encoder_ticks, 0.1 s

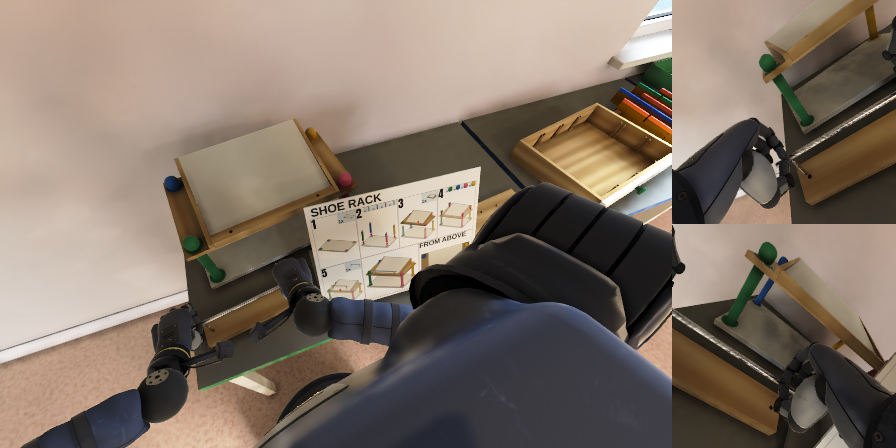R joints -12 20 -40 113 -38 -64 67, 398 -133 79, 25 -5 -97, 95 -20 25, 0, tips 18 36 106, 19 54 108, 6 44 65, -9 41 57, -21 41 52. L joints 51 37 -110 107 -18 -60 108, 444 75 78, 24 -14 -96, -94 20 -26, 0, tips 18 -36 106, 19 -54 108, 7 -44 63, -10 -41 57, -21 -41 52. Torso joints 827. Base. Head -40 56. Camera 104 -46 765, 42 -36 -83, -64 -77 0
1915,2281,1594,3334,1610,1315,2805,0,18,36,106,19,54,108,6,44,65,-9,41,57,-21,41,52,2632,2467,792,3265,1845,1369,3275,0,18,-36,106,19,-54,108,7,-44,63,-10,-41,57,-21,-41,52,827,0,0,2048,1592,2690

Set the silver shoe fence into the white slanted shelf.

1917,2282,1596,3347,1618,1305,2794,0,18,42,103,20,49,105,6,45,63,-10,42,56,-21,41,52,2641,2471,793,3279,1856,1364,3269,0,19,-42,104,20,-48,105,7,-45,63,-10,-42,57,-21,-40,52,827,0,0,2048,1592,2690
